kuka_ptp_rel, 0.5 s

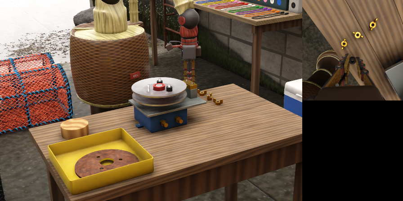R joints -1 27 27 102 0 24 -44, 553 11 58, 1 0 -100, 71 -70 1, 20. Torso joints 265. Base. Camera 1846 -1271 727, -71 59 -37, 65 76 -4

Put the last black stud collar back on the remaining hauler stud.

PTP_REL {A1 0.01, A2 -5.70, A3 -2.28, A4 2.34, A5 -0.03, A6 5.57, A7 -2.78}
GRIP(0.0)
